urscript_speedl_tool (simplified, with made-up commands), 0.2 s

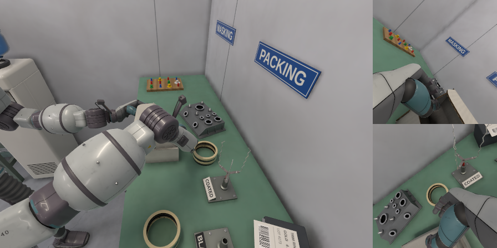R -9 473 526, -17 52 83, 70 66 -27, 60, tips 21 18 153, 30 98 155, 5 99 155. L -155 483 685, 96 14 -23, -23 0 -97, 0, tips 21 -46 153, 30 -66 154, 6 -66 154. Base. Camera 1400, 1 62 78, 100 -2 0

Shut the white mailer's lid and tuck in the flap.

right: speedl(in_tool([0.013, -0.006, 0.067, 0.00, 0.00, 0.00]), a=5)
right: rq_move(126)
right: set_thumb([0.000, 0.000, 0.000])
right: set_index([0.000, 0.000, 0.000])
right: set_middle([0.000, 0.000, 0.000])
left: speedl(in_tool([0.000, 0.000, 0.000, 0.00, 0.00, 0.00]), a=5)
left: rq_move(255)
left: set_thumb([0.000, 0.000, 0.000])
left: set_index([0.000, 0.000, 0.000])
left: set_middle([0.000, 0.000, 0.000])
set_base([0.000, 0.000, 0.00])
